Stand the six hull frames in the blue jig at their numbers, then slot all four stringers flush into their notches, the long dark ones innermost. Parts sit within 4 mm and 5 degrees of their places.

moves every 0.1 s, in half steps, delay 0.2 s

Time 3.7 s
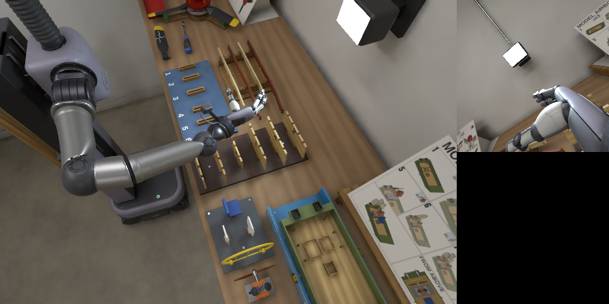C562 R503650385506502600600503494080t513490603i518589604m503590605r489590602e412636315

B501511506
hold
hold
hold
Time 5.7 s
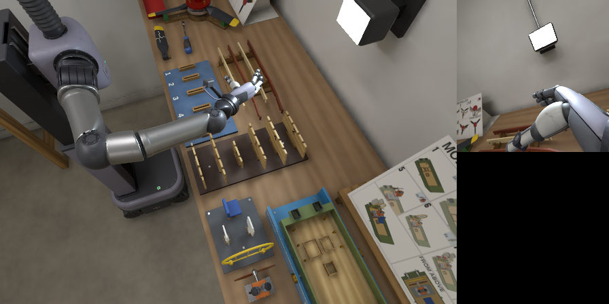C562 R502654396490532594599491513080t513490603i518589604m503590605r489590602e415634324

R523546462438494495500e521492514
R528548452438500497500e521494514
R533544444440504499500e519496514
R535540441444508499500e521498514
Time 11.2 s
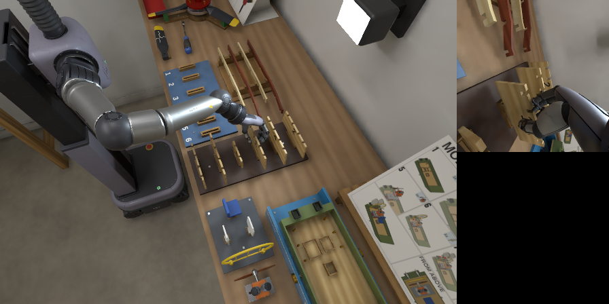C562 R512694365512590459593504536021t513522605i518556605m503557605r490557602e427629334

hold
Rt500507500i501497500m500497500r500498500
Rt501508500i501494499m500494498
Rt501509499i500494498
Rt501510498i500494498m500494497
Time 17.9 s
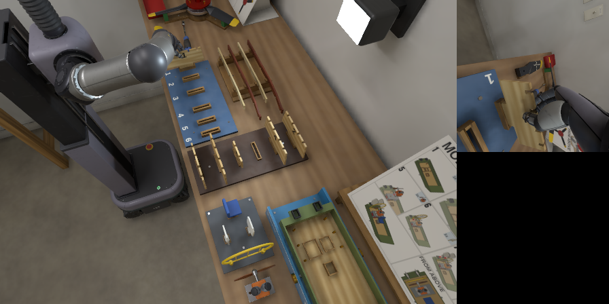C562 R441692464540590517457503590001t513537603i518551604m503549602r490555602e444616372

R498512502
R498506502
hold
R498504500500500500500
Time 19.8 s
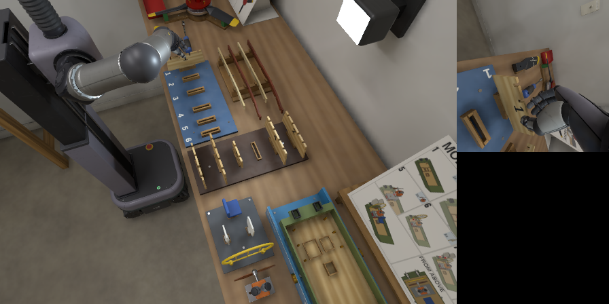C562 R447685459542590513465503594017t513526604i518557605m503555604r490557602e439609365

R599492420500546500500
R599498418498546500500t500499500
R601498418498546500500i500500501m500501501
R601498418498546498500e487520459
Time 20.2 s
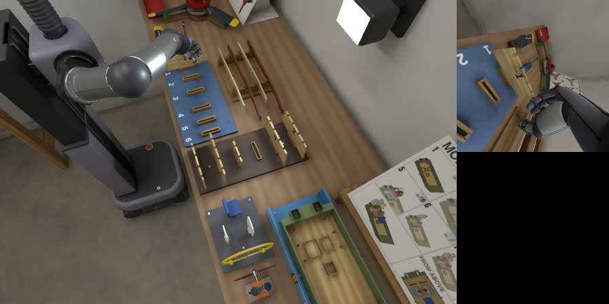C562 R463682445544590502490503599020t513523604i518556605m504556605r490557602e435612354

R601498420498546498500e491520465
R601500418498548498500e492520471
R601500418498548498500
R601498418498548498500
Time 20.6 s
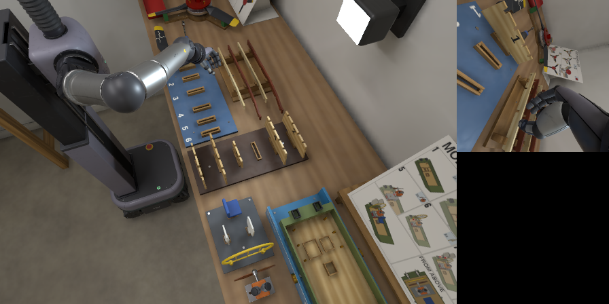C562 R480682431543590489517504598021t513523604i518556606m504557606r490557602e433615347

R601498418498546498500
R601498418498546498500
R601498418498546498500
R601498418498546498500e515510513
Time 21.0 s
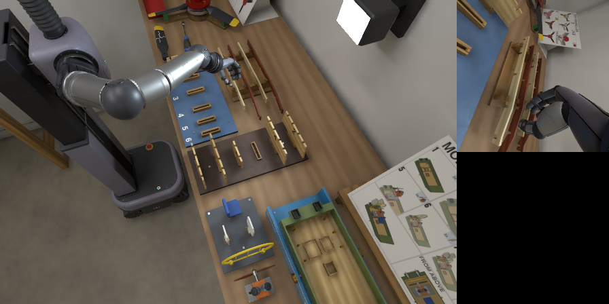C562 R498682416539589477544504590021t513523604i518556606m504557606r490557602e433617346

R601498418498546498500
R601498418498546498500
R603498418498546498500
R603498418498546498500
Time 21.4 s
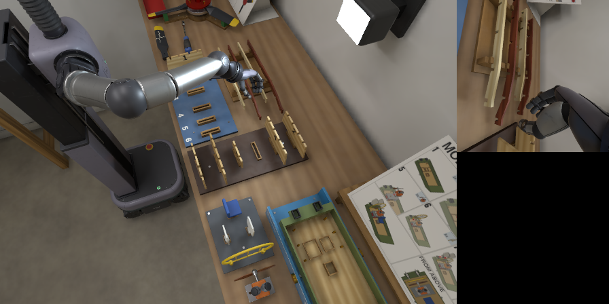C562 R515682401531589467566505575021t513523604i518556606m504557606r490557602e436618350

R601498418498546498500
R597500424498544498500
R588502431498540498500
R569504445498530498500
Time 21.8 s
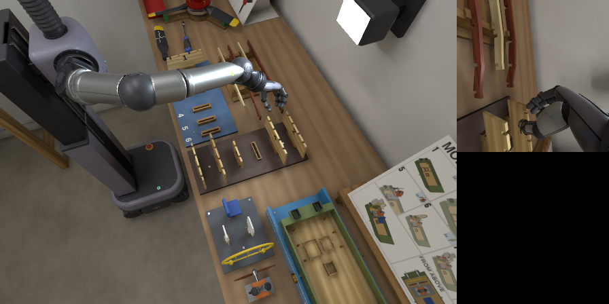C562 R533682386521589459584505554021t513523604i518556606m504557606r490557602e442621358

R549506462500522498500
R528508478500512498500
R513510491
R502508498
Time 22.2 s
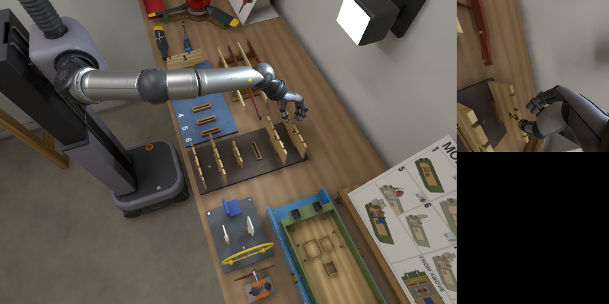C562 R544683377513589456593505538021t513523604i518556606m504557606r490557602e447628367

hold
hold
hold
hold
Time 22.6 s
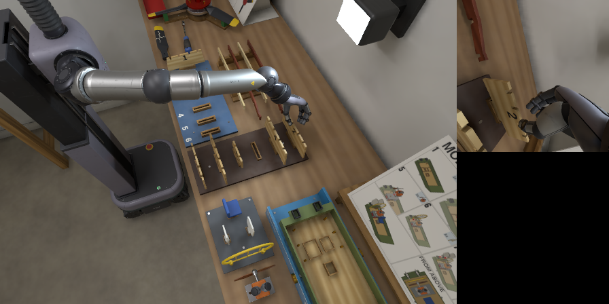C562 R546685376513588455593504536021t513523604i518556606m504557606r490557602e448629367

hold
hold
R496498502
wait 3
R498502500
R498508500
R498520502500502500500
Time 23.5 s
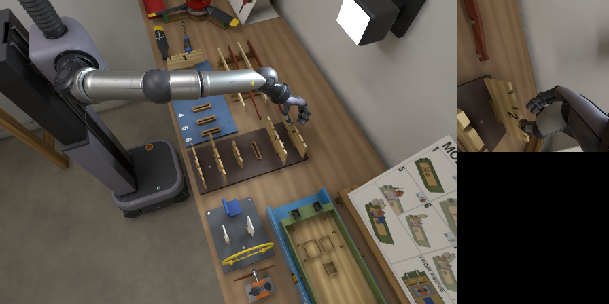C562 R545685376514588455593504537021t513523604i518556606m504557606r490557602e448629367

R498530502e504520500
R498536504
R498538502
R498530502498500498500
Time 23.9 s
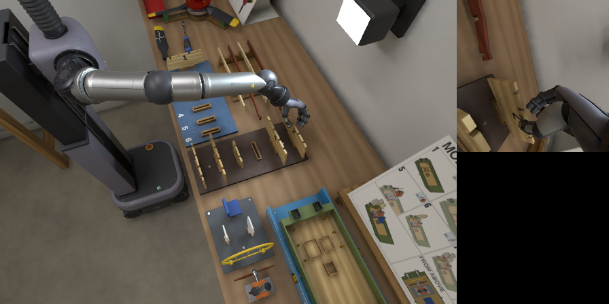C562 R545690376513588455593504536021t513523604i518556606m504557606r490557602e448632368

R496522502
hold
R498502502500500500500
hold
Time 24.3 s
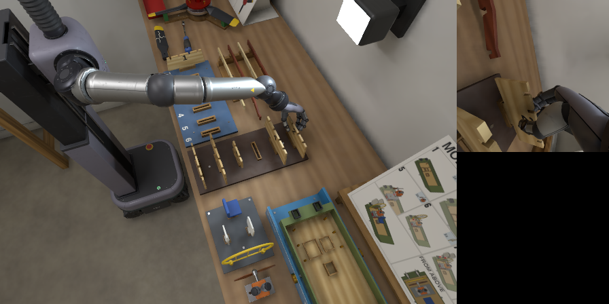C562 R545694376514588455593504536021t513523604i518556606m504557606r490557602e449633368

hold
hold
Rt500505500i500497500m500496500r500498500
Rt500507500i501494499m500494498
Rt500507500i501494499m500494498
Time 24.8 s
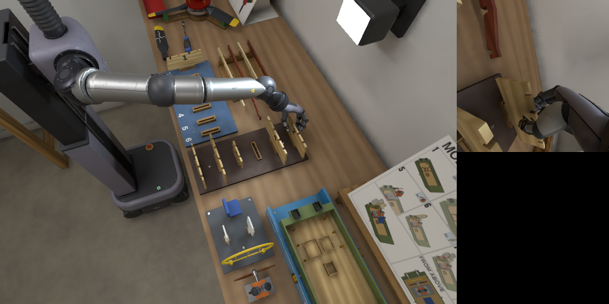C562 R545694376513588455593504536021t513523604i518556606m504557606r490557602e449634368

Rt501508499i500494498m500494497
Rt501509498i499494498m500494497
Rt502509498i499494498m500494497
Rt501509498i500494498m500494497
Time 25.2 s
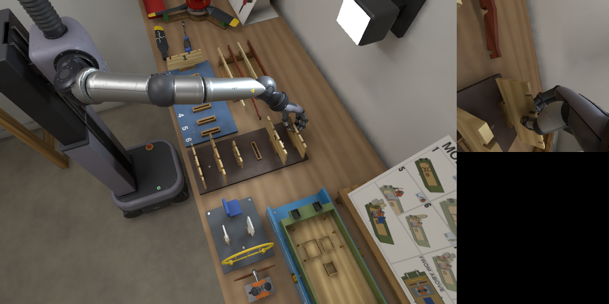C562 R545694376513588455593504536005t513531604i518549604m504549603r490555602e449634368

Rt501510497
Rt500512496m500495497
Rm500495497
hold
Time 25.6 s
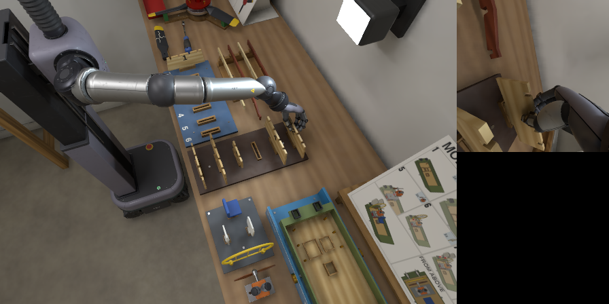C562 R545694376513588455593504536001t514533604i519548604m503547602r490555602e449634368

hold
R496492502
R496484502
R498466500
R498446502
R496422504
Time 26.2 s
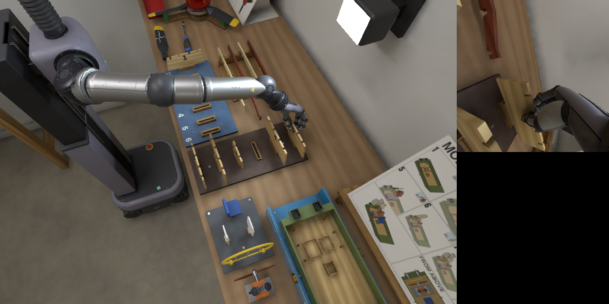C562 R545692376513588455593504536001t514533604i519548604m503546602r490555602e448633368

R489404507500496500500
R475400516500490500500
R458410527500482500500e470446455
R436432543498472500500
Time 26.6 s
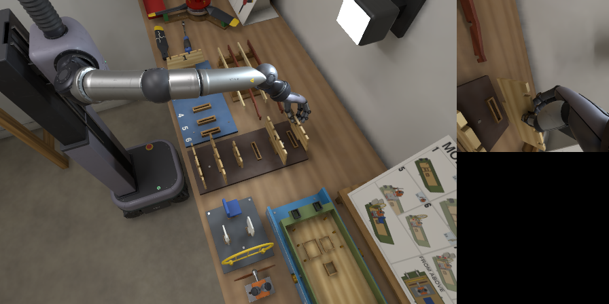C562 R544678377514588455593504538001t514533604i519548604m503546601r490555602e446625366

R419454556498462502500
R408474565498456502500
R402486568500454502500
R400494570500452502500e461492441
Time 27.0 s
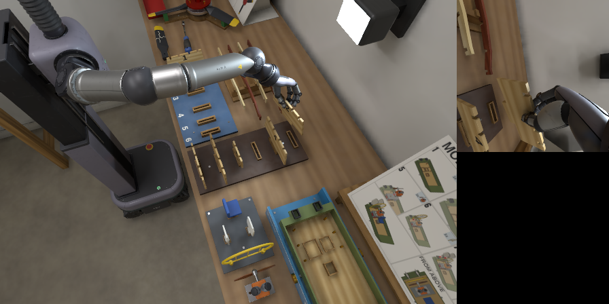C562 R533669385523588458583505555001t514533604i519548604m503546601r490555602e439617356

R400498570500452502500e464500445
R400500570498452502500e470504453
R400500570498452502500e473504462
R400500572498452502500e477506468
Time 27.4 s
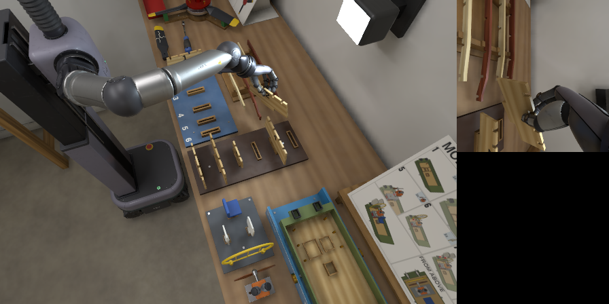C562 R516668397533588465565505576001t514533604i519548604m503546601r490555602e432616346

R400498572500452502500
R402500570500452502500
R402500568500452502500
R402500568500452502500
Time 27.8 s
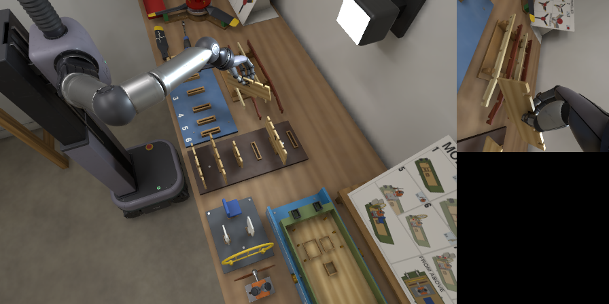C562 R500668409541588475541506591001t514533604i519548604m503546601r490555602e429616341

R402500570498452504500
R402498570498452502500
R402500570498452502500e504498504
R404500568500454502500e507500507
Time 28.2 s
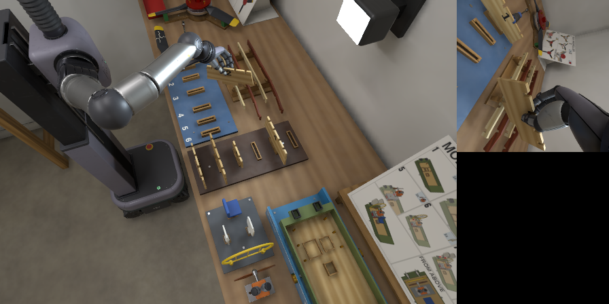C562 R484668421546588487514508599001t514533604i519548604m503546601r490555602e427616340

R404506568500454502500
R404516568500454502500
R404528568500454502500
R406544569498460502500
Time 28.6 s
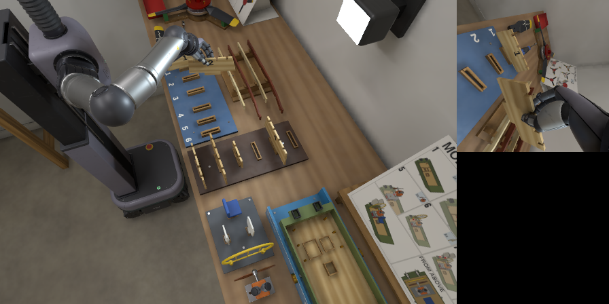C562 R467669433548588499486508599001t514533604i519548604m503546601r490555602e429615342

R410558567498466502500
R419564560500476502500e533488559
R432562549500484502500e531496557
R451552534
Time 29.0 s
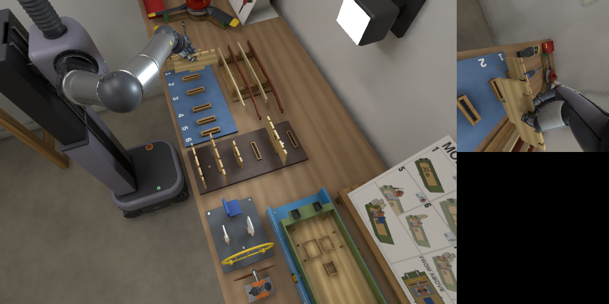C562 R452678445546588508466509593001t514533604i519548604m503546601r490555602e434612351

R468540521
R483526511
R494516505
hold
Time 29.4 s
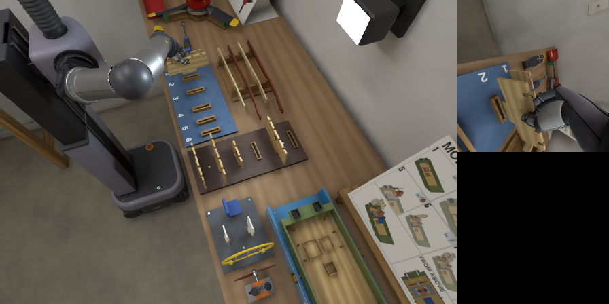C562 R446686449545589510462509592001t514533604i519548604m503546601r490555602e438612358

hold
R498500502
hold
hold
hold
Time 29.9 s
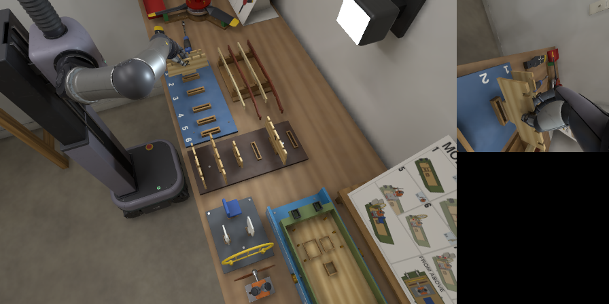C562 R445687450545589510462509592001t514533604i519548604m503546601r490555602e438613358

hold
hold
R500500502
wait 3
R500502502498500500500
R500506502496502498500
R500510504492502497500
R500514504492504497500
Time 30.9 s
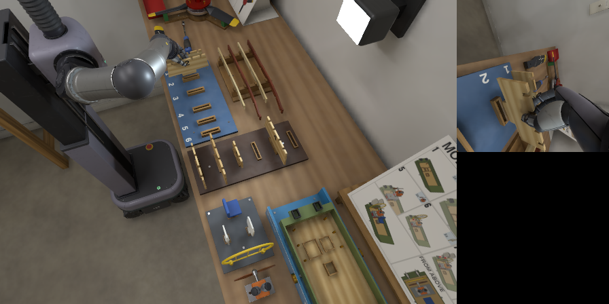C562 R446688450545589509462509592001t514533604i519548604m503546601r490555602e439613359

R500514504
R500516502496502500500
R500516502
R498518500
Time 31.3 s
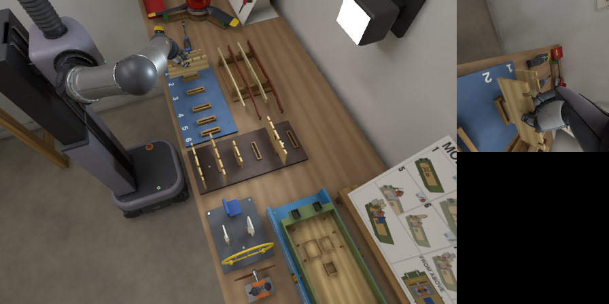C562 R446690450547588505464513592001t514533604i519548604m503546601r490555602e440613361

R498518502
R498518502
R500516502
R500512502
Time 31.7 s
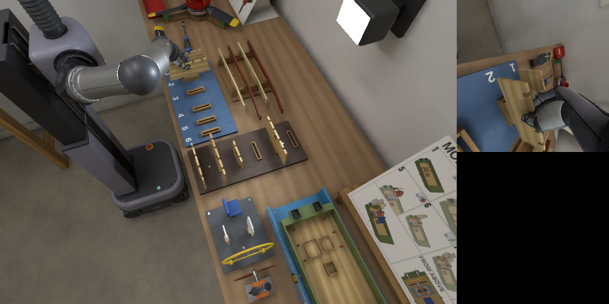C562 R446693450546588505464514592001t514533604i519548604m503546601r490555602e441615362

hold
hold
hold
hold
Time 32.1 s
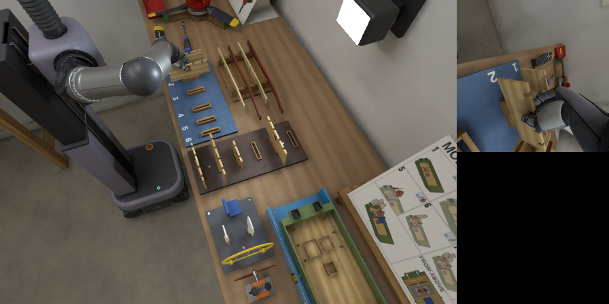C562 R446695450547588505464514592001t513533604i519548604m503546601r490555602e442616363

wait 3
Rt500506498i500497499m500498499
R500502500t499500500i500499500m500499500
R500494500t500499500i500502500m500502500r500502500
R500484500t500498500i500503500m500503500r500503500
R504468494500504500500t500497499i500504500m500504500r500505500
R509452485500508500500t500492500i500506501m500507502r500505500
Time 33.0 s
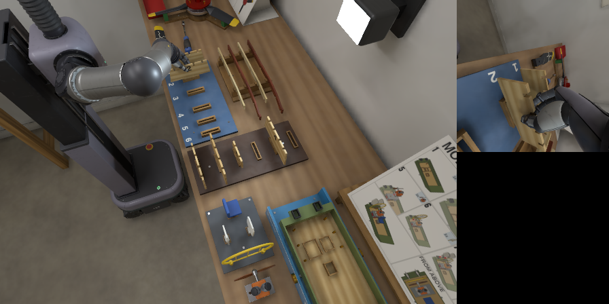C562 R446694450546588505464514592005t513531604i519550604m503548601r490557602e441615362

R521444468500516500500t500492500m500506503r500501500
R534444449502526500500i499503501r500497500
R548456430502536500500i499501500m501502502e459508418
R555468414504542500500m501502501
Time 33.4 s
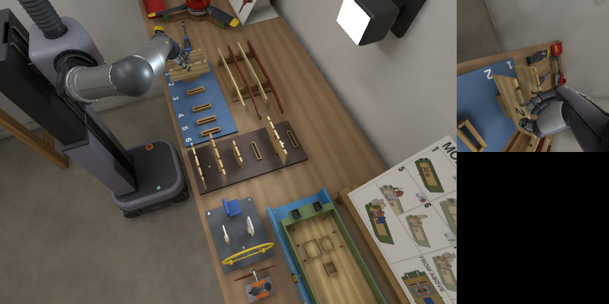C562 R449686445547588501472514595020t513523604i519558606m503555604r490559602e436611356

R558484406504546500500
R558492406504546500500
R556496406504548500500
R554498406502548500500
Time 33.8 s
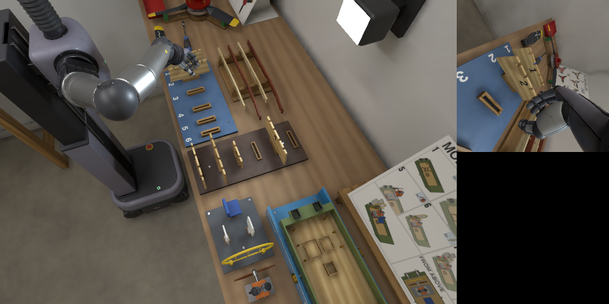C562 R459682429545589492497510599021t513523604i518556605m504556605r490557602e428616341

R550498404502548500500
R546500403502548500500
R542500403504548500500
R540500403504548500500
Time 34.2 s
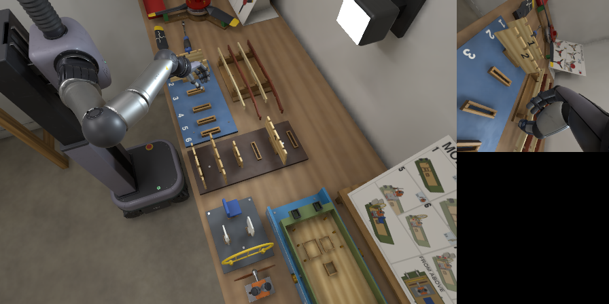C562 R468682412541589482525508596021t513523604i518557605m504556605r490557602e420626329

R534498404504548500500
R530498404502548500500
R526498404502548500500e456590474
R524498402502548500500e455580482
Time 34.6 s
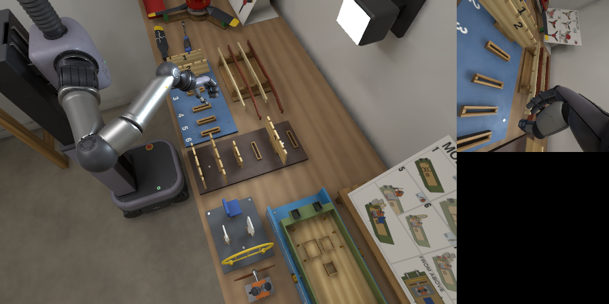C562 R474682395534590474551506586021t513523604i518557605m504556605r490557602e412641321

R520500399502548502500e455570486
R516498397502548502500
R512498399502548500500
R510498400502548500500
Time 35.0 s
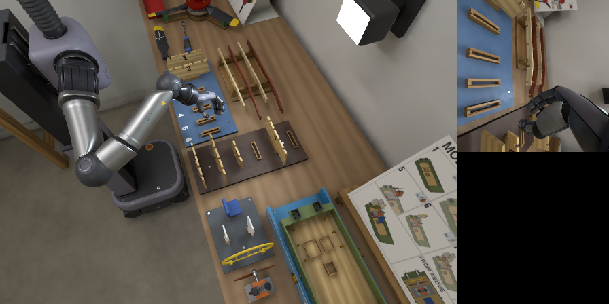C562 R477682378525591468573505569021t513523604i518557605m504556605r490557602e404654319

R508500404502544500500
R507500412502542500500
R506504428502534500500
R502508448502526500500
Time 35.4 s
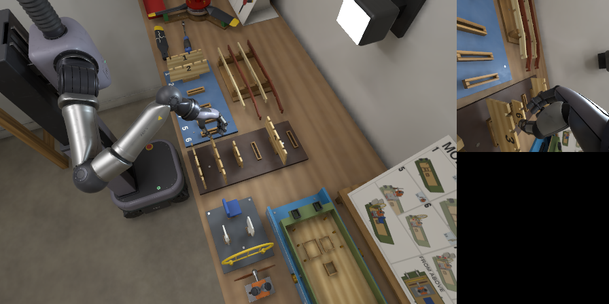C562 R479682361515592464588504547021t513523604i518557605m504556605r490557602e398662319

R500510470500514500500
R501510488
R500508498
R500506502
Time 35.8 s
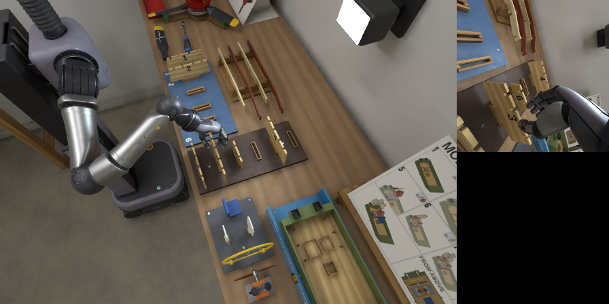C562 R479684353511592463593503537021t513523604i518557605m504556605r490557602e396665319

R500504502
hold
hold
hold
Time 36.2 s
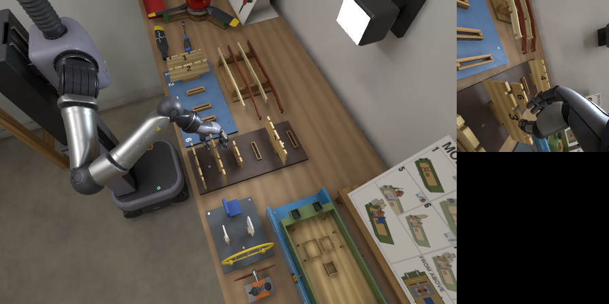C562 R479685353511592463593503537021t513523604i518557605m504556605r490557602e395665319

R500504502500502500500
R500510502
R500522502
R500534502
R500540502
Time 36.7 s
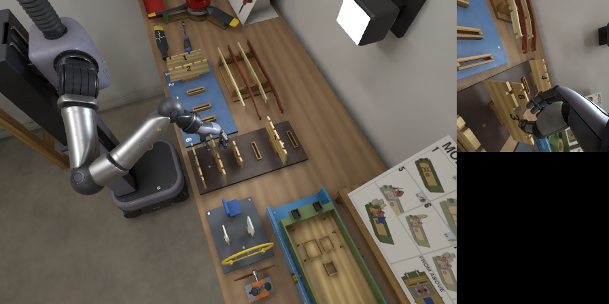C562 R479686353511592463593503536021t513523604i518557605m504556605r490557602e395665319

R500540502
R502532502e494512503
R502524502
hold
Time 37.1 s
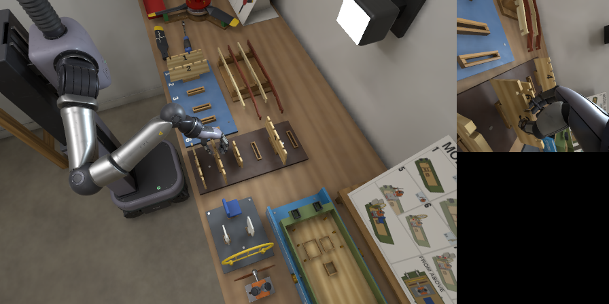C562 R479693353511592463593504536021t513523604i518557605m504556605r490557602e393667319

hold
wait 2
Rt500505500i501497500m499497500r500498500
Rt500507500i500494499m500494498
Rt500507500
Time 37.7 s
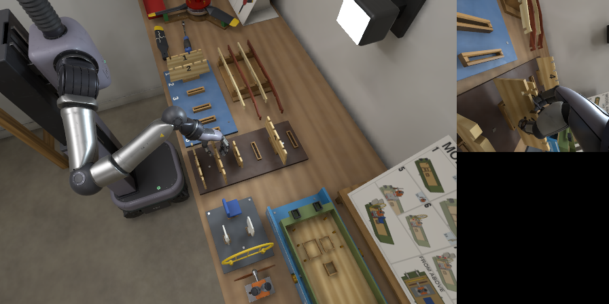C562 R480695353511592463593503536021t513523604i518556605m504556605r490557602e393668319

Rt501508499i500494498m500494497
Rt501509498i500494498m500494497
Rt502509498i500494498m500495498
Rt501509497i499495498m500495498
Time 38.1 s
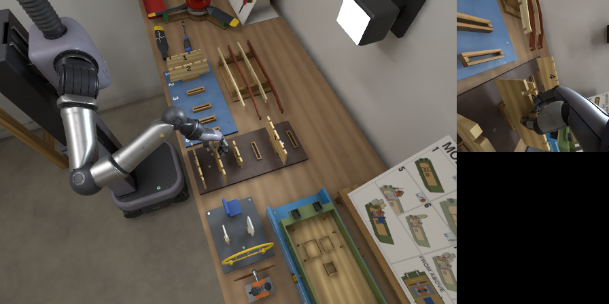C562 R480695353511592463593503536005t513531604i518549604m503549602r490555602e393668319

Rt501510497i499495498
Rt500512496
Rm501496498
hold
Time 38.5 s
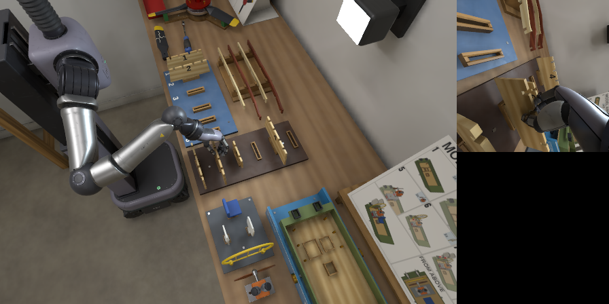C562 R479695353511592463593503536001t514533604i518548603m503547602r490555602e393668319

hold
R500494502
R500488504
R500470504
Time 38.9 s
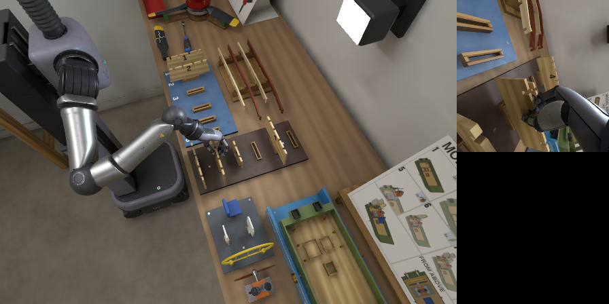C562 R479695353511592463593503536001t514534604i518548603m504547602r490555602e393668319

R498450504
R500424504500498500500
R498408506
R495404516500490500500
